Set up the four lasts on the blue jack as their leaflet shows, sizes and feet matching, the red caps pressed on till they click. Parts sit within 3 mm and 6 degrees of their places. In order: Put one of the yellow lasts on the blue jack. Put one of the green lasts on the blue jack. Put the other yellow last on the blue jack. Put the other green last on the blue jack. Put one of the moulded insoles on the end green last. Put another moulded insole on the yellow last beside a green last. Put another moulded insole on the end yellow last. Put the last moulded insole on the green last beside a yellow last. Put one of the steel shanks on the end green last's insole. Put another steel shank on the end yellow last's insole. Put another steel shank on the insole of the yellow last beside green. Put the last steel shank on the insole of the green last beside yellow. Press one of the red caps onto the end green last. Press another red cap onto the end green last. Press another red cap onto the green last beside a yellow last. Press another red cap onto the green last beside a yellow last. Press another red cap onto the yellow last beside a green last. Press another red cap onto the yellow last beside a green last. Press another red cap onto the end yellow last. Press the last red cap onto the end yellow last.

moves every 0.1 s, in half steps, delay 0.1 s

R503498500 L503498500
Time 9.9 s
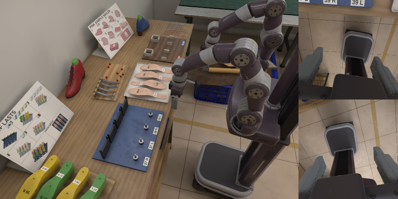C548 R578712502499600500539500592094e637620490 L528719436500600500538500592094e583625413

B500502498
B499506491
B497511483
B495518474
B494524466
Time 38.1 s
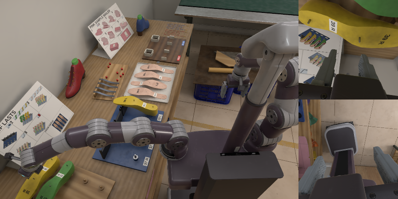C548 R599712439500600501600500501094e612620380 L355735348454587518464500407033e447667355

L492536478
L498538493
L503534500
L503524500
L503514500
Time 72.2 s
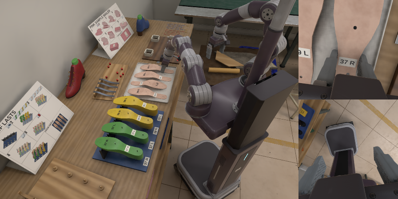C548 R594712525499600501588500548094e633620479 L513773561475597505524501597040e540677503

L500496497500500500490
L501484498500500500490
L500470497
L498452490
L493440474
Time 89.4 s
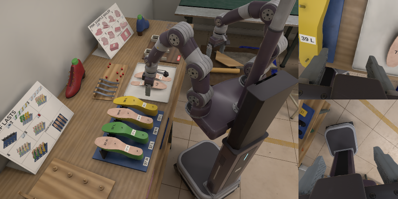C548 R594712525500600501588500548094e633620479 L493742484491600500523502597075e528630457

L544542620503500500500
L544542618
L544542618504498498500
L544542615
L542540611
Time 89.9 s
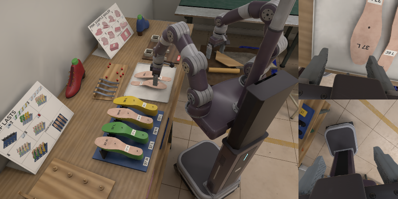C548 R594712525499600501588500548094e633620479 L503753516492600500521502598075e530643479

L537534597
L531528579504500501500
L522520556
L514512537503500500500
L506506518
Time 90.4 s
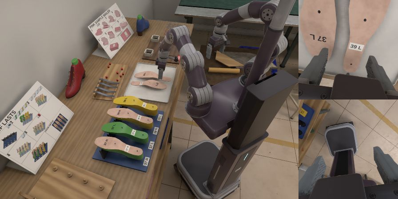C548 R594712526499600501588500548094e633620479 L510761537491600501521501598075e533654490

hold
hold
hold
hold
hold
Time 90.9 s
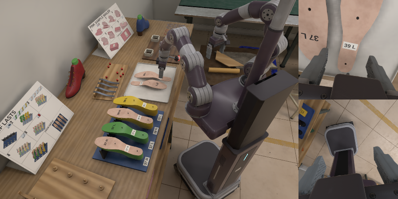C548 R594712525499600501588500548094e633620479 L511762539492600502521500598075e533655491

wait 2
L496508499500500500484
L490520502500502500500
L488536506500504500500
L488544506500504500500
L492540504
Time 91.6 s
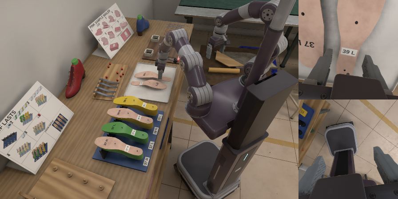C548 R594712525499600501588500548094e633620479 L509769540492600501523501597059e531661494

L497528500
L500514497
hold
hold
hold
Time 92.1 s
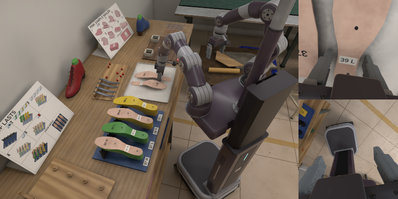C548 R594712525499600501588500548094e633620479 L508773540492600501523501597059e530664495

L501498498502500501460
L501498498502500501460
L501498498500500500460
L501498498500500500490
L501490498500500500490
L501478498500500500490
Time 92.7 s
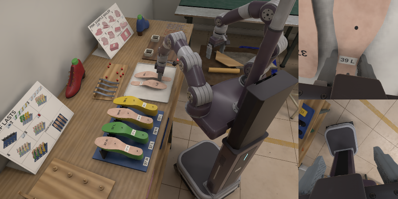C548 R594712525499600501588500548094e633620479 L508773540491600502523500597039e530664495

L499460494
L496442486
L489438460
L476448424498502499500
L466454398
